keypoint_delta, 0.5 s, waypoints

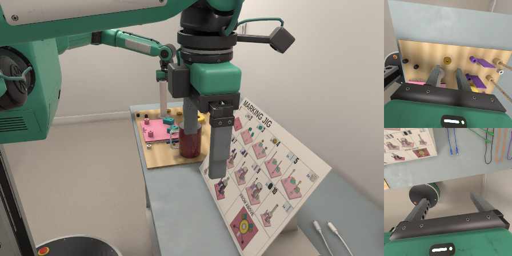R 18 195 342, 0 100 0, 27 0 -96, 110. L -110 475 1332, 0 100 0, 98 0 19, 42. Base. Camera 579, 1 44 90, 100 -2 0

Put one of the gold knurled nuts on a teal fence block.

R500500500 L500581498497500503499499493 B500500500
